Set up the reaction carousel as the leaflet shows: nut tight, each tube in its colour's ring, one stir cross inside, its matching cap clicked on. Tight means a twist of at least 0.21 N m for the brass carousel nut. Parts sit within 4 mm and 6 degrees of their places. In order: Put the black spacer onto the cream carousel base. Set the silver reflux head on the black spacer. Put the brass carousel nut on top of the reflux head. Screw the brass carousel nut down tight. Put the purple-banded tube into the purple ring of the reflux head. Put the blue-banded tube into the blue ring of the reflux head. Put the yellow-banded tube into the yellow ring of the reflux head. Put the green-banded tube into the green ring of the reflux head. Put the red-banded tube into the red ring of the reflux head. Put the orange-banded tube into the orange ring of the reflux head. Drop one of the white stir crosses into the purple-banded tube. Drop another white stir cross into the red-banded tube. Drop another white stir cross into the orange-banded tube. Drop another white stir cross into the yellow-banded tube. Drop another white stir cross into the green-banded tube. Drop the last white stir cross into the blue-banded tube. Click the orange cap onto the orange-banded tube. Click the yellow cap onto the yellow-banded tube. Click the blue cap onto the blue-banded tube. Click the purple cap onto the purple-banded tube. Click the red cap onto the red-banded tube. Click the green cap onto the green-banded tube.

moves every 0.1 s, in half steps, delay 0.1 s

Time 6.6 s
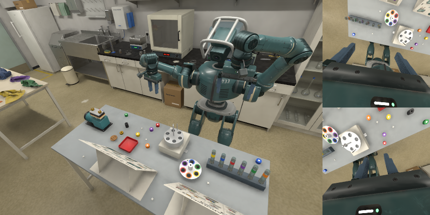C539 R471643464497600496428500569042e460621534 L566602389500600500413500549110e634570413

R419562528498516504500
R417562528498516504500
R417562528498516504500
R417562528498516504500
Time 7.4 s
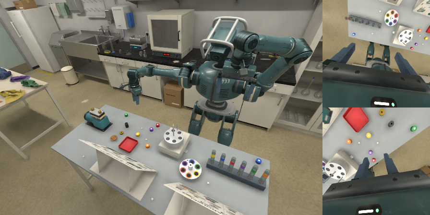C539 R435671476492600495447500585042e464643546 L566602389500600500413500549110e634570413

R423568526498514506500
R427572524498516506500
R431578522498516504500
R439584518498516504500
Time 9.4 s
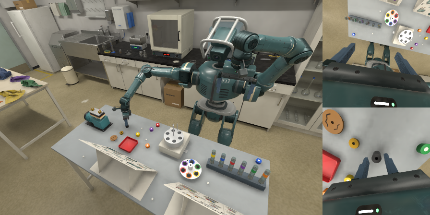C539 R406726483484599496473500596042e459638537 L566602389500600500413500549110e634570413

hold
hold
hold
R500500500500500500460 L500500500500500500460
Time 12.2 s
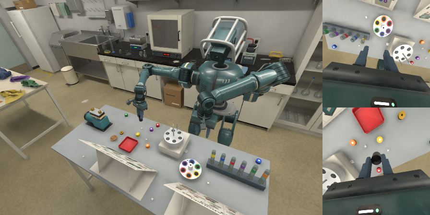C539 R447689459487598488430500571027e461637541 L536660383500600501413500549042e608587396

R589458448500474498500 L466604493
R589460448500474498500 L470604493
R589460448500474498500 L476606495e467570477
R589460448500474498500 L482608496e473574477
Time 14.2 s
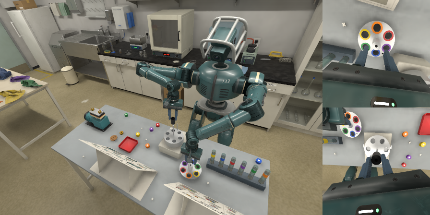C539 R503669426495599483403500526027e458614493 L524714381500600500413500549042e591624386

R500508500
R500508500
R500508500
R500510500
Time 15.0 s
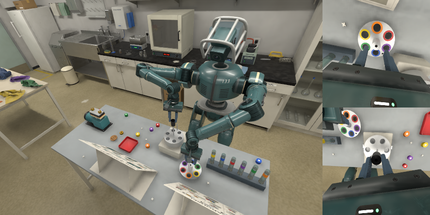C539 R503673426495598483403500526027e457616493 L524714381500600500413500549042e591624386

R500550500 L500534498
R500570502 L498544498e496534498
R500576502500498500500 L498544498e498542496
R500574502 L500540500e498536498
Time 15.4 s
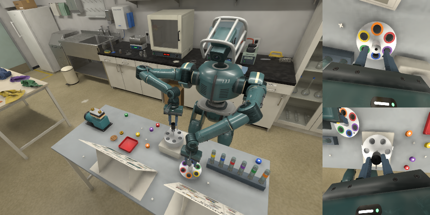C539 R503684426495599483403500526027e456621491 L524721381500600500413500549042e590631385

R500568502 L500534500e500526500
R500550502 L500520500
R500530502
R502514502
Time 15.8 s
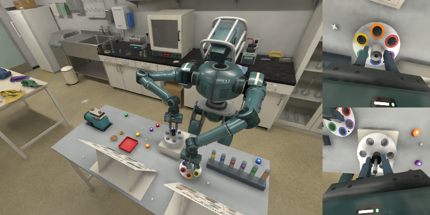C539 R503696426495598483403500525027e456626490 L524727381500600500413500549042e590635385

hold
hold
R500500502500500500515 L500500500500500500460
L500500500500500500460
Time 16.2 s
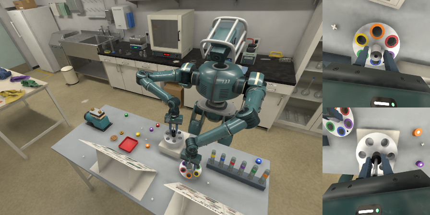C539 R503698426495598483403500525030e456627489 L524727381500600500413500549040e589635385

L500500500500500500460
hold
hold
hold
R500496500 L500496500
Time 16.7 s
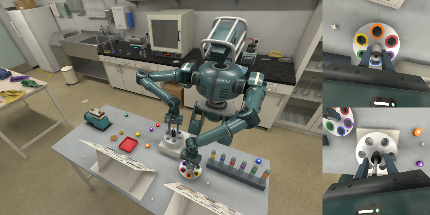C539 R503698426495598483403500525042e456627489 L524727381500600500413500549028e590635385

R500478500 L500478500500504500500
R500454500e502474508 L500452500500510500500
R502430500e504464510 L496422502500518500500
R500416500e504462514 L496402508500526500500
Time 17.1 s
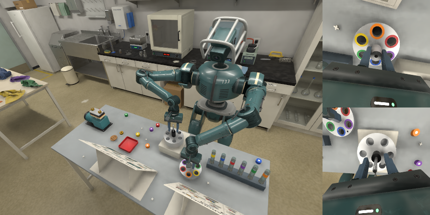C539 R503693426495598483403500525042e456624490 L524722381500600500415500552028e591632385

R492420502502504498500 L492396514500530500500
R480436507502508498500 L487396520500532500500
R451466519502514500500 L483400526500534500500
R425494530504518500500 L481402533500532500500
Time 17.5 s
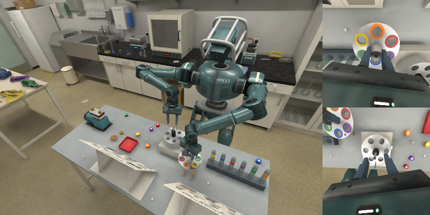C539 R500676427495599484404500529042e456618498 L522698384500600500431500572028e594617386

R411514538504522498500 L477408543500532500500
R405524539504524498500 L473412547498532500500
R405528539504524500500e498526570 L471418553500532500500e477462529
R405528539504524500500 L471426553500530500500e477466531
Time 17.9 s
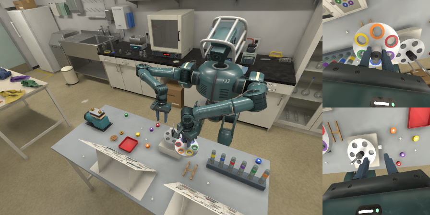C539 R480679435494599488411500545042e454625514 L517679394500600500451500587028e591609391

R405526537504524498500 L475444545500524500500e477478527
R405528537504522498500 L481462533500516500500e483486520
R407530537504522500500 L490480518500508500500
R407528539502524500500
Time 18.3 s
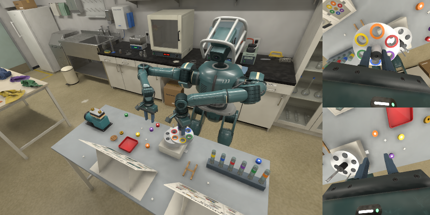C539 R462684443494599491418501558042e455629522 L513669402500600500465500594028e587606395

R405528539502524498500 L500496500
R407528537504524498500
R407526537504524498500
R407526537502522498500
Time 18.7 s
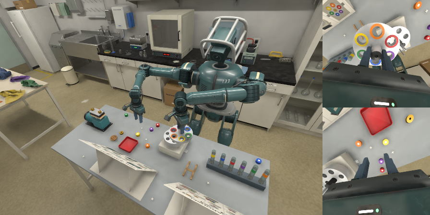C539 R441691451495600494430500572042e456633529 L512668403500600500466500594028e587606395

R407530537502522498500
R409534538502524500500
R411542536502524500500
R415550534502522498500e493500468
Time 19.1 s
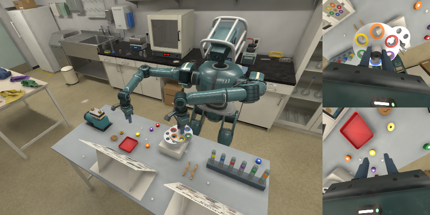C539 R421697459496600497444500583042e456634529 L512668403500600500466500594028e587606395

R425562530502522498500e489500458
R435570524502524498500
R451582521502524498500
R466588513502522498500
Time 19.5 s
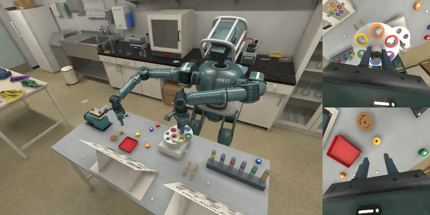C539 R404711466498600499460500592042e454635520 L512668403500600500466500594028e587605395

R482576506500516500500
R494554502500512500500
R498528500
R500508498
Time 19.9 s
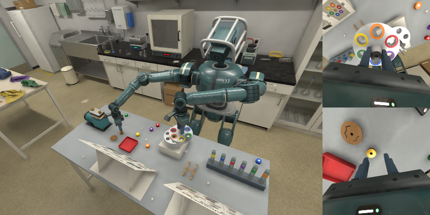C539 R399728468500600500473500596042e453642510 L512668403500600500466500594028e587605395

hold
hold
L494496518
L485496540
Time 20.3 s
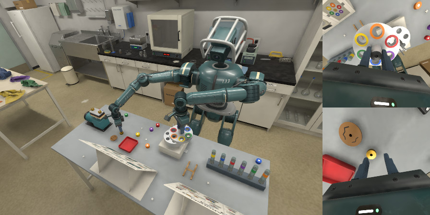C539 R399728468500600500473500596042e453642511 L512668403500600500466500594028e587605395

L476496559
L470496571
L470496575
L472496571
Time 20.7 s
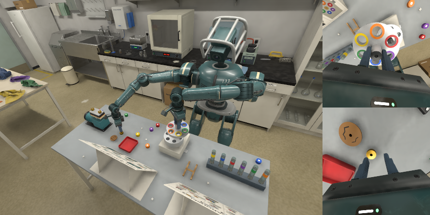C539 R399728468500600500473500596042e453642511 L508668415500600500466500594028e581605400

L478496555
L485496540
L493496520
L498496506
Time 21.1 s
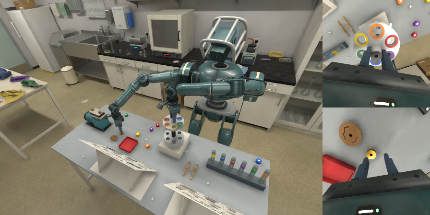C539 R399728468500600500473500596042e453642511 L503668427500600500466500594028e575606407

hold
hold
L502506500
L502514500e500500500
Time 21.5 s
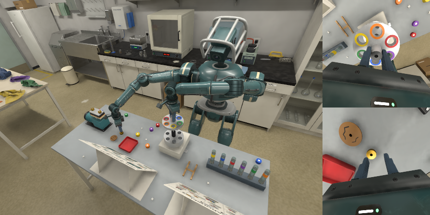C539 R399728468500600500473500596042e453642511 L503669428500600500466500594028e575606407

L502514500e500502500
L500510500e500502500
L500510500
L500508500
